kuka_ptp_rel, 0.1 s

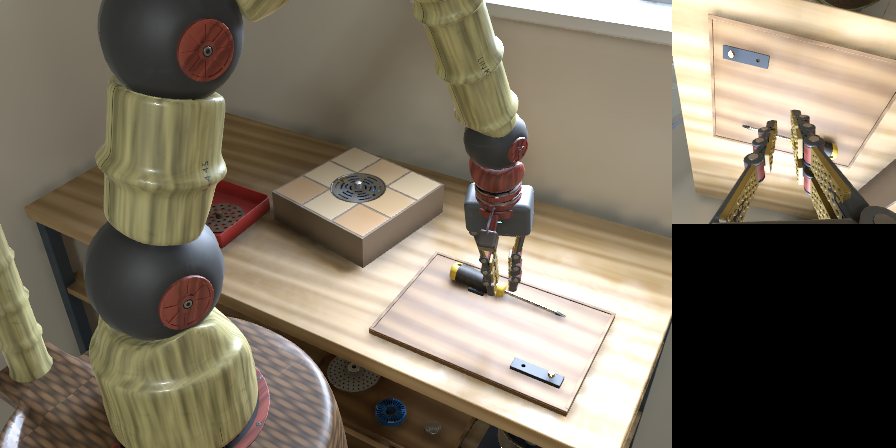R joints 16 15 39 99 3 15 -35, 559 -149 125, 21 -5 -98, -27 96 -11, 18. Torso joints 323. Base. Camera -290 -450 849, 66 48 -57, 57 -82 -3

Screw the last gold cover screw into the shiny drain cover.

PTP_REL {A1 2.86, A2 1.42, A3 -0.53, A4 -1.33, A5 0.09, A6 2.70, A7 -5.51}
